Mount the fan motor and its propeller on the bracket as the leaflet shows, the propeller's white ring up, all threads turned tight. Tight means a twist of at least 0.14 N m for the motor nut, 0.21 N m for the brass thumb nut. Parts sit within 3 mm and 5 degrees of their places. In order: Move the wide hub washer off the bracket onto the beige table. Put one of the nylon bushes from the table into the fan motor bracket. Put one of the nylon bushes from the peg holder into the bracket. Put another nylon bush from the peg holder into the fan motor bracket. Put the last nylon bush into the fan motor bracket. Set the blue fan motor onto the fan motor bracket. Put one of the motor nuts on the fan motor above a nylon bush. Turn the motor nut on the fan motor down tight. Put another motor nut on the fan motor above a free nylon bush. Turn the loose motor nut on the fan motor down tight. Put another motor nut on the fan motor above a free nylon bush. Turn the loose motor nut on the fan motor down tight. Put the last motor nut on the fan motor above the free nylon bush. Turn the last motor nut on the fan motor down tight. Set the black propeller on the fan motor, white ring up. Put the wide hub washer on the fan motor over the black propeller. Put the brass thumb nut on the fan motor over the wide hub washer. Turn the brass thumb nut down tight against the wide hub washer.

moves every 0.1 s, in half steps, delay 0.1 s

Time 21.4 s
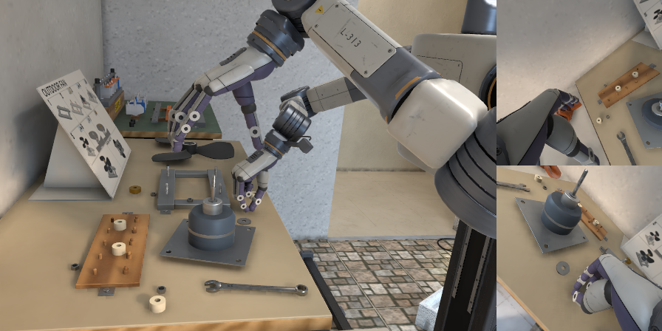C518 R507599482501600500407500463000t515540622i517553623m506544570r490540562l479540556e545551574 L490538400500600500599500514096t515512623i521394624m504394625r487393622l472396602e560527343

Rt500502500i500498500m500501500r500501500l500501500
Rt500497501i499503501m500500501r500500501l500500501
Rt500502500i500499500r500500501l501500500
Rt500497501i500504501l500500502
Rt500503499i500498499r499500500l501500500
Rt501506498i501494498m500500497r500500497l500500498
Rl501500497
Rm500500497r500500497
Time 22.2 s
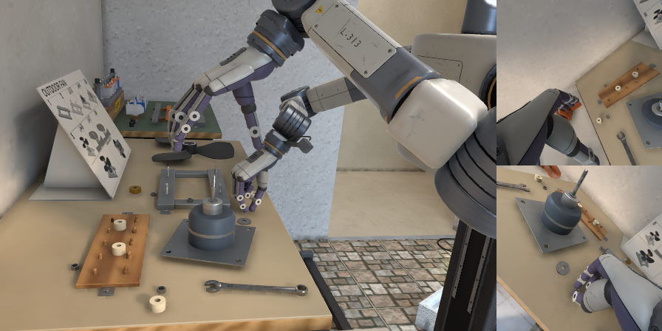C518 R507599482501600500407500463000t515540623i516555624m506543574r490540565l479539559e545551574 L490538400500600500599500514096t515512623i521394624m504394625r487393622l472396602e560527343

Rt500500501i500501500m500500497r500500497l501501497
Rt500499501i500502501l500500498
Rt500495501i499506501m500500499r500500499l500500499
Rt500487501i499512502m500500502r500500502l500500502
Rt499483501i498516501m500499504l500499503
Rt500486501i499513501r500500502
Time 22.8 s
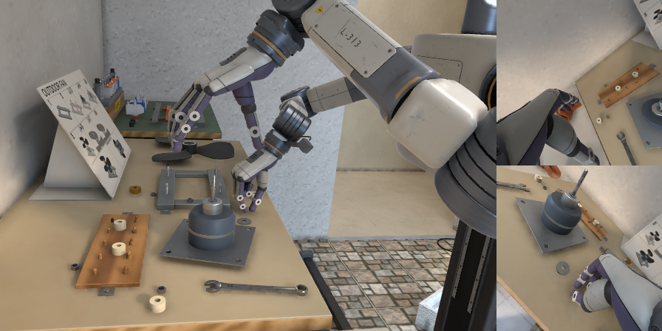C518 R507599482501600500407500463004t515533624i516561625m506543570r490540562l479540556e545551574 L490538400500600500599500514096t515512623i521394624m504394625r487393622l472396602e560527343

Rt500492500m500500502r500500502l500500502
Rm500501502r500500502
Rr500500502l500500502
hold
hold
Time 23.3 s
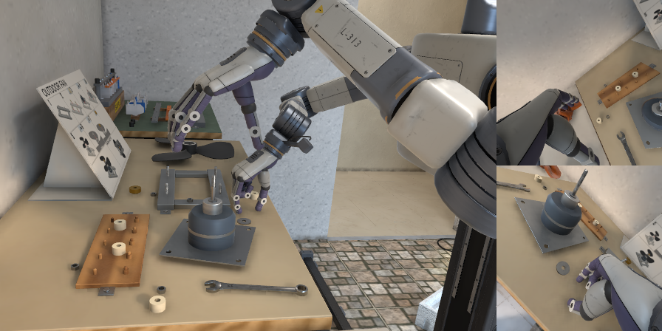C518 R507599482501600500407500463020t515522624i515571626m507543574r490540566l478539560e545551574 L490538400500600500599500514096t515512623i521394624m504394625r487393622l472396602e560527343

R500498500
R500488500500498500500
R500476503500494500500
R502468515500482500500
R504468531501470501500
R508476545501464501500
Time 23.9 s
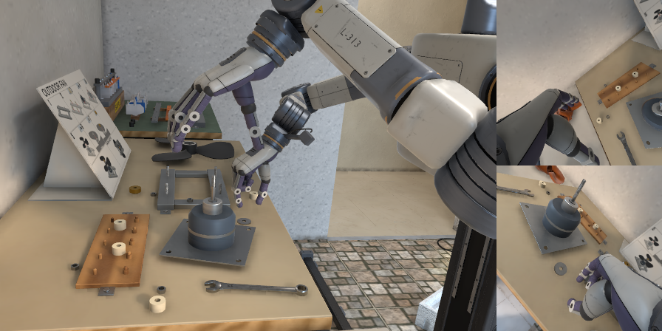C518 R507594485500600500412500453020t515522624i515572626m507543574r490540566l478539560e546547579 L490538400500600500599500514096t515512623i521394624m504394625r487393622l472396602e560527343

R509486552500462500500
R508492556499462499500
R508494556500462500500
R508494553500464500500
R508494553500464500500
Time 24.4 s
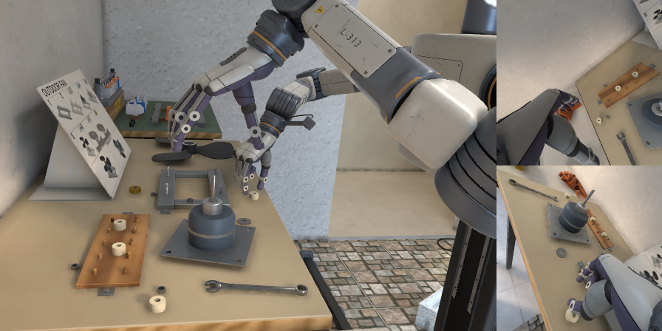C518 R510591498500600501431500427020t515522624i515572626m507543574r490540566l478539560e559535592 L490538400500600500599500514096t515512623i521394624m504394625r487393622l472396602e560527343

R505494545500470500500
R506496535500476500500
R504498520500486500500
hold
hold
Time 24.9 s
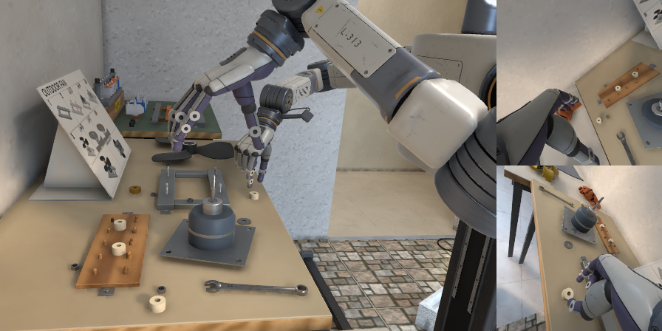C518 R511590506500600500445500417020t515522624i515572626m507543574r490540566l478539560e565530596 L490538400500600500599500514096t515512623i521394624m504394625r487393622l472396602e560527343

hold
R499514501
R500528503
R500538503
R500536503
R500530500e494500497
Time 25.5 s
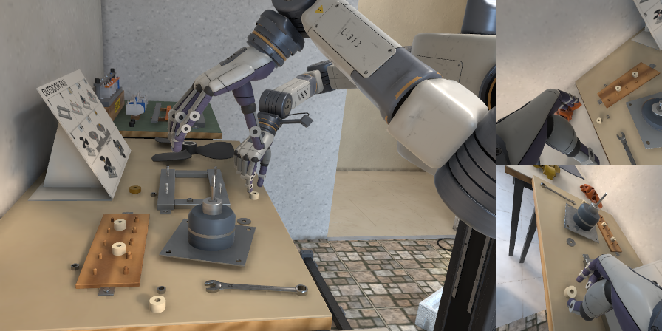C518 R510595506500600500445500417020t515522624i515572626m507543574r490540566l478539560e565532595 L490538400500600500599500514096t515512623i521394624m504394625r487393622l472396602e560527343

R501522499e494498497
R500512500e497502497
R500506500
hold
Rt500506500i500493500
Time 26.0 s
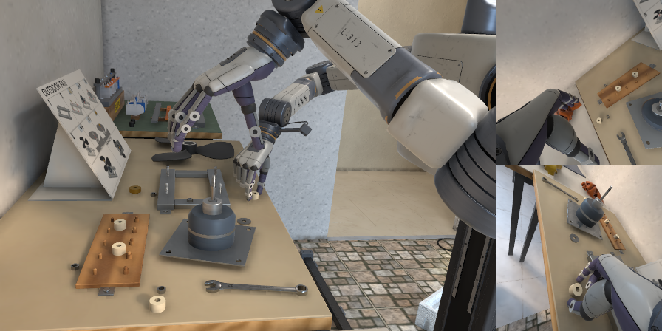C518 R511599506500600500445500417020t515522624i515571626m507543574r490540566l478539560e565532595 L490538400500600500599500514096t515512623i521394624m504394625r487393622l472396602e560527343

Rt500512500i501487500
Rt500512500i501486500
Rt500502500i500495499
Rt501505498i501492497m500500498r500500499l501501498
Rt501508497i501490496m500500497r500500497
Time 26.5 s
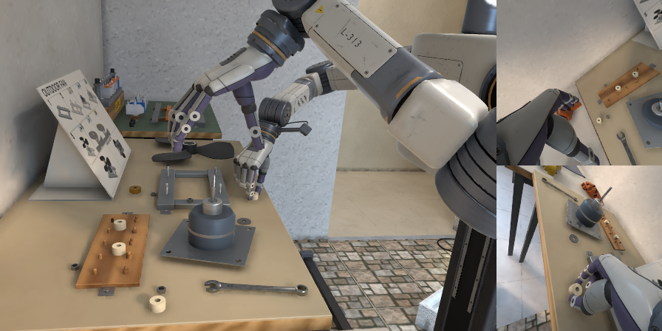C518 R511599506499600500445500417010t515529625i515564627m507544575r490540566l478539560e565532595 L490538400500600500599500514096t515512623i521394624m504394625r487393622l472396602e560527343

Rt501509497i501491497l501501497
Rt501511498i501491498m500500497r500500497
Rm500500497r500500497l501500498
Rt501510498m500500497r500500497l500500498
Rm500500497r500500497l500500498
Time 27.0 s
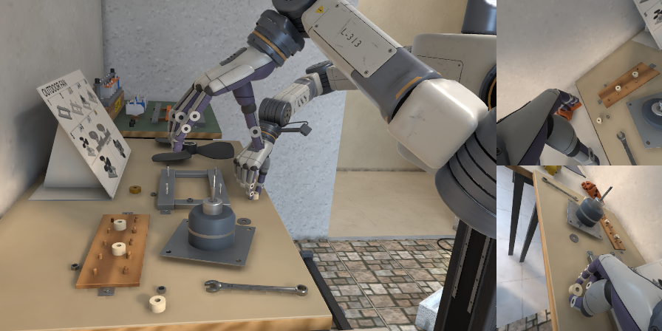C518 R511599506500600500445500417009t515530625i515563626m507544570r490540562l479540556e565532595 L491538400500600500599500514096t515512623i521394624m504394625r487393622l472396602e560527343

hold
R500494500500502500500m500500497r500501497l500501498
R497480500500506500500
R489466498500516500500i501490497m500500497l500501498
R474458493500528500500
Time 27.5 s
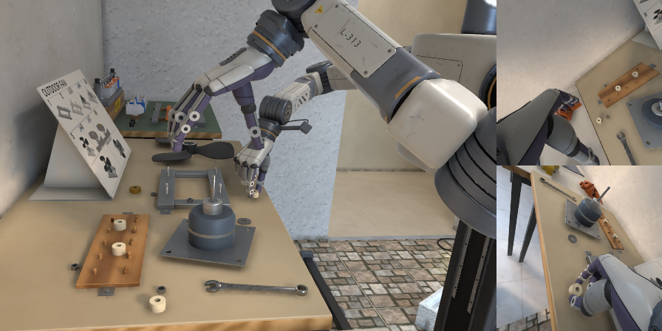C518 R510596506500600500441500419009t515530625i515564626m507544566r490541558l478541553e565531595 L490538400500600500599500514096t515512623i521394624m504394625r487393622l472396602e560527343

R463460490500536500500m500500497r499501499l500501498
R453464487500542500500
R450470487500542500500
R448470485500542500500m500501499r500501499
R448472488500542500500
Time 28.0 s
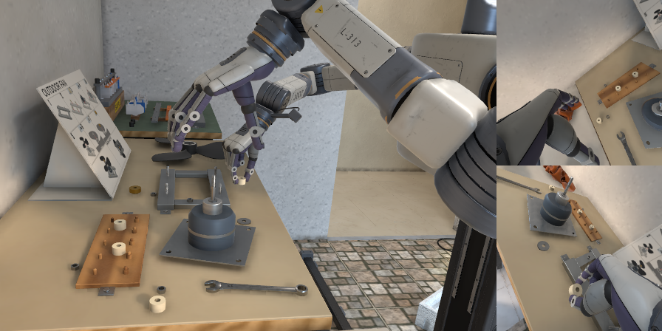C518 R499587503500600500418500443009t515530625i515563626m507544563r490542557l478542551e557534591 L490538400500600500599500514096t515512623i521394624m504394625r487393622l472396602e560527343

R450470487500542500500
R453474489500540500500
R458476489500534500500
R471484493500522500500
R487492496500510500500
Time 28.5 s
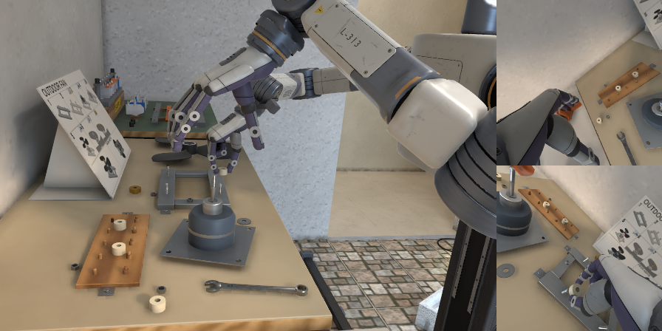C518 R489581501501600500405500470010t515530625i515563626m507545562r490542556l478542551e549537585 L490538400500600500599500514096t515512623i521394624m504394625r487393622l472396602e560527343

hold
R500500500501500501500
R501500499
hold
R500502500
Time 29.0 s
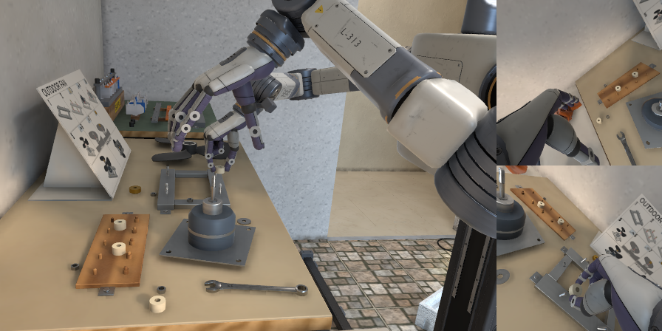C518 R488581500500600500404500472010t515530625i515563626m507545562r490542556l478542551e547537583 L490538400500600500599500514096t515512623i521394624m504394625r487393622l472396602e560527343

R501516499
R504528498e501504499
R506532497
R503526497
R501516499
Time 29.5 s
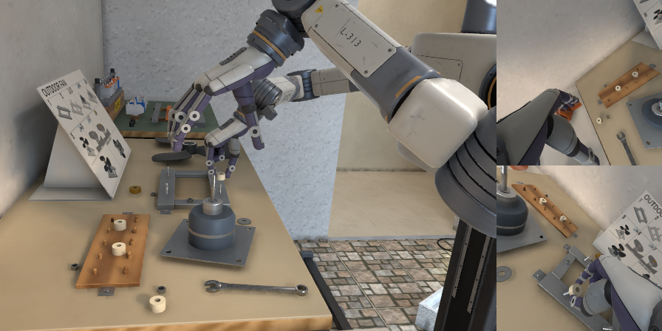C518 R489586500500600500404500472010t515530625i515563626m507545562r490542556l478542551e547538583 L490538400500600500599500514096t515512623i521394624m504394625r487393622l472396602e560527343

hold
hold
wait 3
R499504501
R499508501
R500512500
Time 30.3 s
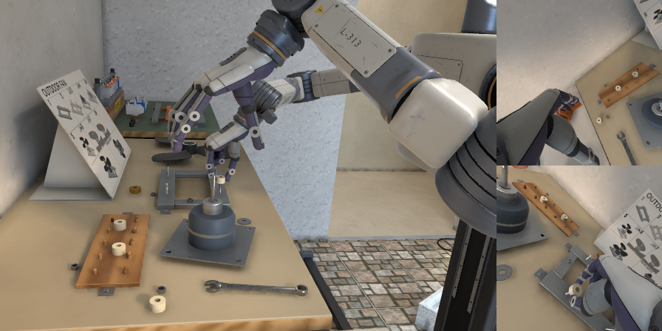C518 R488588500500600500404500472010t515530625i515563626m507545562r490542556l478542551e548539583 L490538400500600500599500514096t515512623i521394624m504394625r487393622l472396602e560527343

R500512500
R500512500
R500512500
R500512500
R500512500
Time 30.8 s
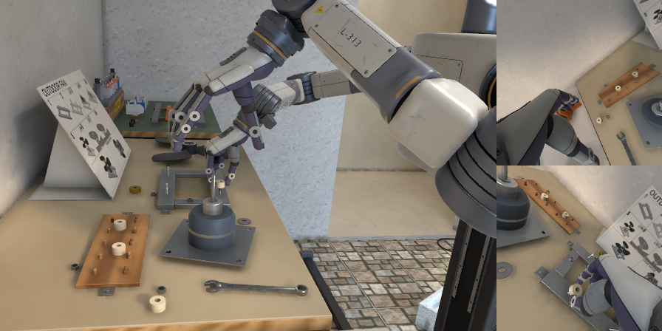C518 R489590500500600500404500472010t515530625i515563626m507545562r490542556l478542551e548540583 L490538400500600500599500514096t515512623i521394624m504394625r487393622l472396602e560527343

R500512500
R500512500
R500512500
R500512500
R500512500
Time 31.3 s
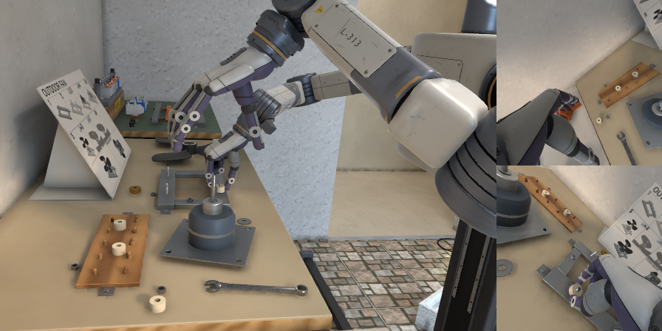C518 R489594500500600500404500472010t515530625i515563626m507545562r490542556l478542551e548541583 L490538400500600500599500514096t515512623i521394624m504394625r487393622l472396602e560527343

R500512500t501510497i501491498r500501500
R500508500
hold
R500500500
hold
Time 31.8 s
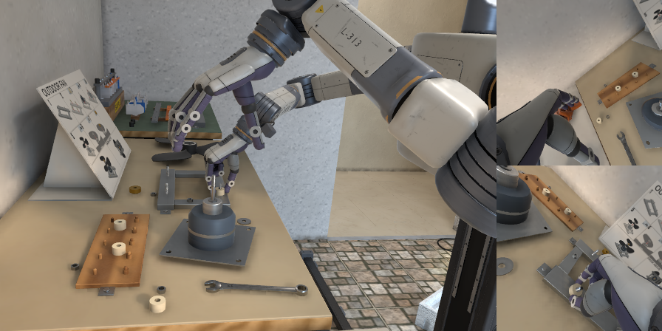C518 R489595500500600500404500472009t515530624i515563626m507545562r490543556l478542551e548542582 L491538400500600500599500514096t515512623i521394624m504394625r487393622l472396602e560527343

hold
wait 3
Rt501506498i501494498
Rt500501500i500499500
Rt500499500i500502500
Rt500497500i500504500
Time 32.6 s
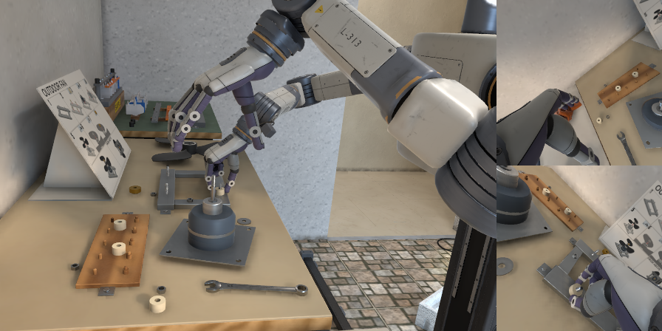C518 R488595500500600500404500472011t514529624i515564626m507545562r490543556l478542551e548542582 L490538400500600500599500514096t515512623i521394624m504394625r487393622l472396602e560527343

Rt500494500i500508500m500500501r500500501l500500501
Rt501492500i500508499m500499505r500499502l501498503
Rt501496500i500504499m499500507r500498506l501497504
Rm499500507r500499504l501498505
R500496500i500499500m500500506
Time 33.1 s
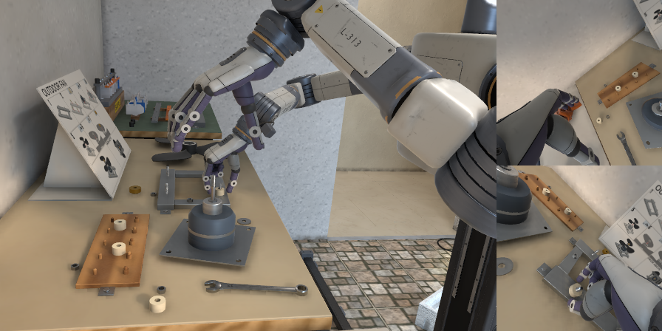C518 R488595500500600500404500472021t515522624i515572625m507544566r490542559l479540553e548542582 L490538400500600500599500514096t515512623i521394624m504394625r487393622l472396602e560527343

R500484500m500500502r500498503l500500502
R499468499m500500502r500498504l500500502
R493452493m500500502
R481450480499502499500t500499500r500500502l500500502
R457466455m500500502r500501501
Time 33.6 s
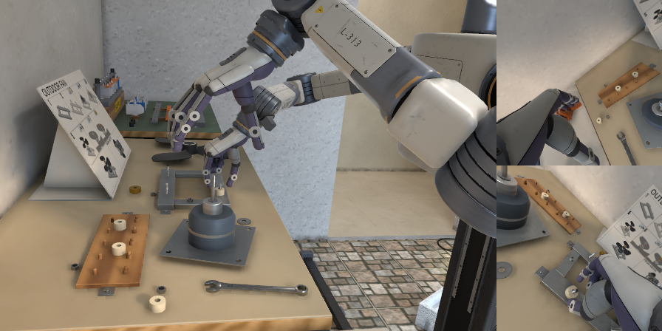C518 R488588499500600500404500472021t515522624i515572625m506544572r490539565l479539558e546540581 L490538400500600500599500514096t515512623i521394624m504394625r487393622l472396602e560527343

R433484434500502500500r500501501
R420496419
R418498415500502500500m500500501e431508407
R418500415500502500500
R420500416
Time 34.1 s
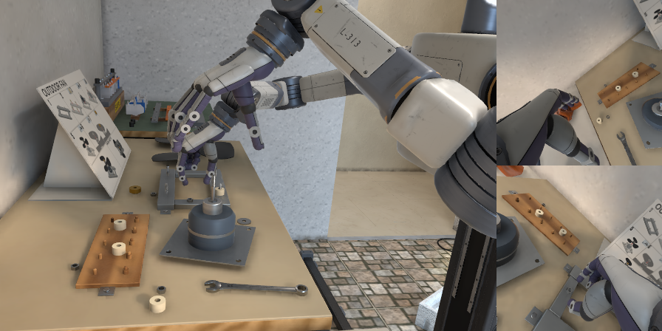C518 R473585484501600500404501473021t515522624i515572625m506544574r490540566l478539559e533542566 L490538400500600500599500514096t515512623i521394624m504394625r487393622l472396602e560527343

R420506416500504503500
R418508417
R421512420
R426512424500502500500
R435512432e480488403
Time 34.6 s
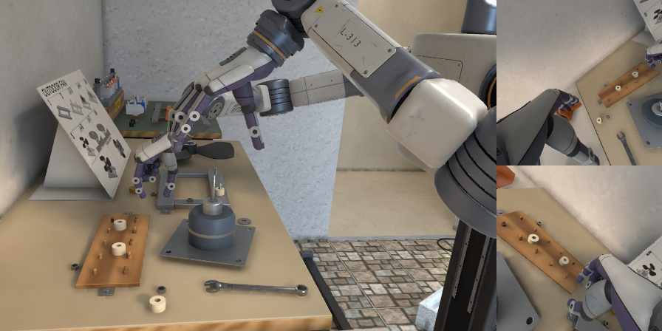C518 R453586464501600500403501475021t515522624i515572625m506544574r490540566l478539559e521543540 L490538400500600500599500514096t515512623i521394624m504394625r487393622l472396602e560527343

R445512444499502501500e486486417
R460508461
R472506474
R487504488
hold
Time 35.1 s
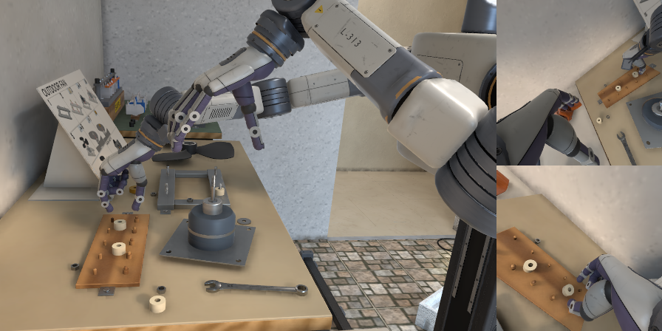C518 R440588451501600500403501476021t515522624i515572625m506544574r490540566l478539559e518540520 L490538400500600500599500514096t515512623i521394624m504394625r487393622l472396602e560527343

hold
R499500501
hold
hold
R500508500501500501500
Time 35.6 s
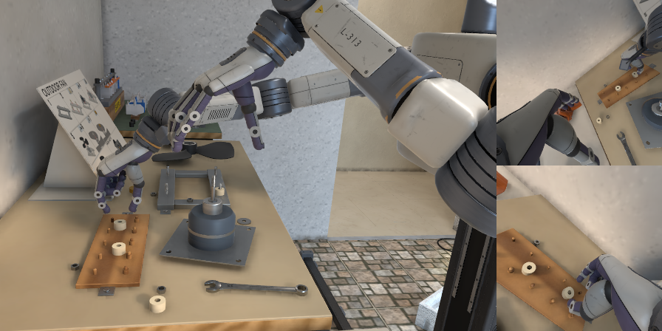C518 R440589451501600499403501476021t515522624i515572625m506544574r490540566l478539559e518540520 L490538400500600500599500514096t515512623i521394624m504394625r487393622l472396602e560527343

R500520500
R500532500
R499536501
R499532501501500501500
R500524500
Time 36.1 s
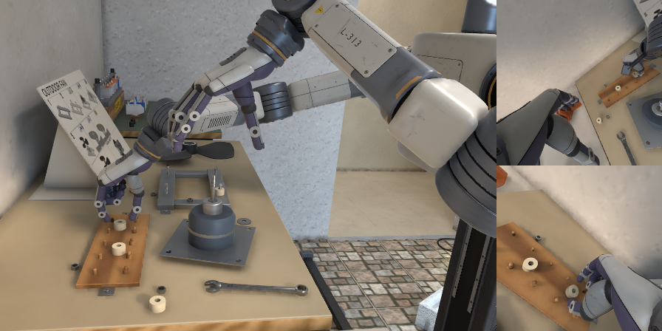C518 R439595451500600500403500476021t515522624i515572625m506544574r490540566l478539559e519543519 L490538400500600500599500514096t515512623i521394624m504394625r487393622l472396602e560527343

R501514499
hold
R500502500
Rt500502500i500498500
Rt500512500i501488500
hold
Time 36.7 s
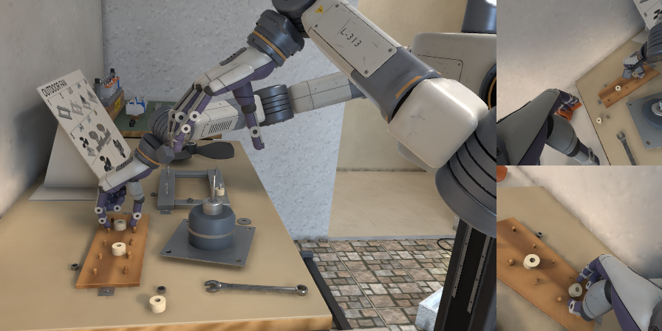C518 R439597451500600501403500476020t515522624i515571625m506544574r490540566l478539559e519544519 L490538400500600500599500514096t515512623i521394624m504394625r487393622l472396602e560527343

Rt500511500i501488500
Rt500501499i500497499
Rt501505498i501493497m500500497r500500498l501500499
Rt501507497i501492496r500500497l501500497
Rt501510498i501491498m500500497
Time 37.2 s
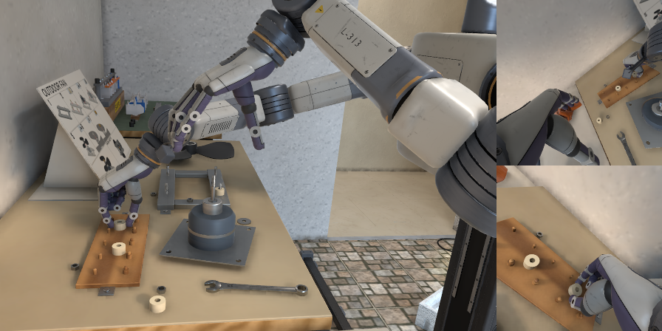C518 R439597451500600501403500476010t515529624i516563626m506544574r490540566l478539559e519544519 L490538400500600500599500514096t515512623i521394624m504394625r487393622l472396602e560527343

Rt501510498m500500497r500500497
Rm500500497r500500497l501500498
Rm500500497l501501498
Rm500500497r500500497l500501498
R500498500t501509498m500500497l500500498
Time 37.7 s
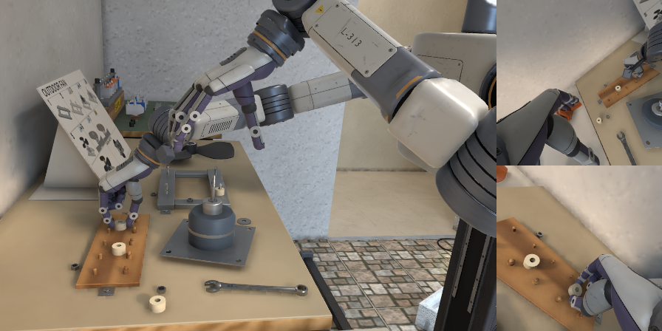C518 R440597451500600501403500476009t515529624i516562626m507544569r490540561l479540555e519544519 L490538400500600500599500514096t515512623i521394624m504394625r487393622l472396602e560527343

R499486501m500500497r500500497l500500498
R500474508
R503466527500502500500m500500497r500501498l500501498
R508470551
R509476576
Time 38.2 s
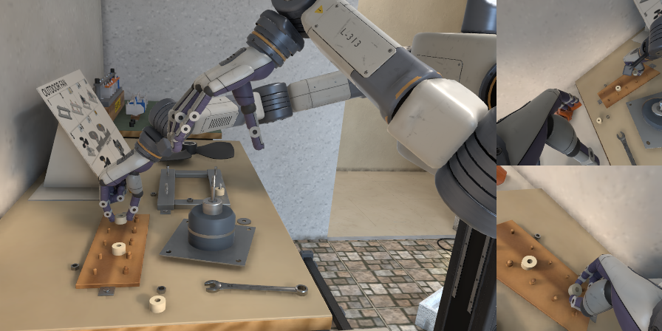C518 R440592454499600501403500477009t515530624i515562626m507544564r491540557l479540552e519543525 L490538400500600500599500514096t515512623i521394624m504394625r487393622l472396602e560527343

R513484593499504499500m500501499r499501499l500501499e511496592
R513486601e517494597
R515486606500504500500e521494595
R516486607500504500500r500502499e527494592
R516486610e531492591
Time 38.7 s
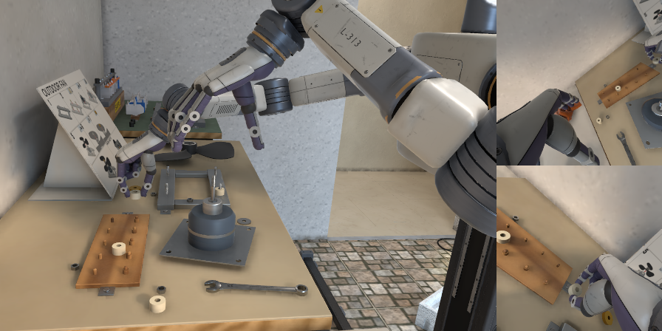C518 R443588478499600500402499480009t515530624i515562626m507545563r490542556l478542551e523542548 L490538400500600500599500514096t515512623i521394624m504394625r487393622l472396602e560527343

R515484608499504499500e535490586
R515484608499504499500e538488580
R513484607500506500500e540486575
R515486606
R515488603501504499500
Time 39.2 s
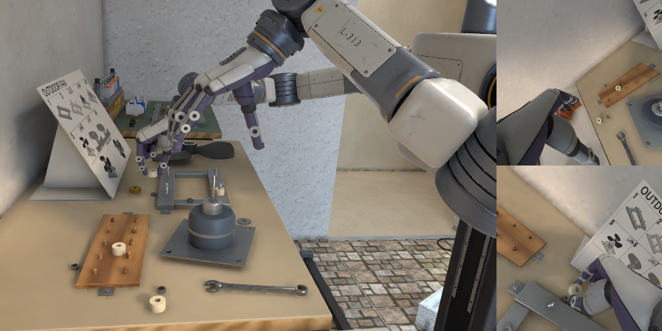C518 R447584505499600500401499484009t515530624i515562626m507545563r490543556l478542551e533539568 L490538400500600500599500514096t515512623i521394624m504394625r487393622l472396602e560527343

R513488596
R511488583499504499500
R509490568
R506494549
R504496534
